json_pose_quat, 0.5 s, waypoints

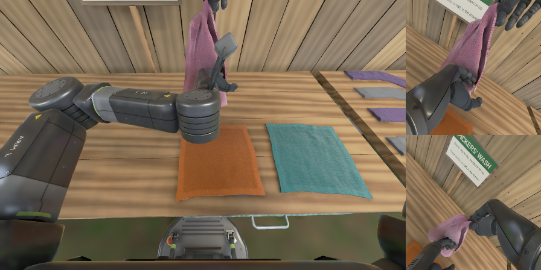R 519 -19 1187, 22 8 -97, 91 33 24, 0, tips 16 43 124, 22 53 126, 7 44 123, -13 47 122, -27 49 109. L 494 -68 1028, 58 -70 -42, -77 -64 0, 43, tips 15 -17 124, 21 -76 125, 4 -76 125, -13 -77 122, -28 -79 109. Base. Head 0 47. Camera 146 -1 1264, 56 0 -83, 0 -100 0
{"right": {"position": [0.519, -0.019, 1.187], "rotation": [0.068, 0.570, 0.813, 0.097], "gripper": 0.000, "thumb": [0.016, 0.043, 0.124], "index": [0.022, 0.053, 0.126], "middle": [0.007, 0.044, 0.123], "ring": [-0.013, 0.047, 0.122], "little": [-0.027, 0.049, 0.109]}, "left": {"position": [0.494, -0.068, 1.028], "rotation": [0.230, 0.764, -0.357, 0.486], "gripper": 0.043, "thumb": [0.015, -0.017, 0.124], "index": [0.021, -0.076, 0.125], "middle": [0.004, -0.076, 0.125], "ring": [-0.013, -0.077, 0.122], "little": [-0.028, -0.079, 0.109]}, "base": [0.000, 0.000, 0.000], "head": [-0.001, 0.822]}

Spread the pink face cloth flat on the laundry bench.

{"right": {"position": [0.517, -0.017, 1.187], "thumb": [0.020, 0.082, 0.101], "index": [0.018, 0.026, 0.113], "middle": [0.005, 0.039, 0.119], "ring": [-0.013, 0.046, 0.122]}, "left": {"position": [0.496, -0.070, 1.028], "gripper": 0.053, "thumb": [0.015, -0.011, 0.124], "index": [0.021, -0.082, 0.125], "middle": [0.004, -0.083, 0.125], "ring": [-0.013, -0.083, 0.122], "little": [-0.027, -0.083, 0.109]}, "head": [0.001, 0.821]}
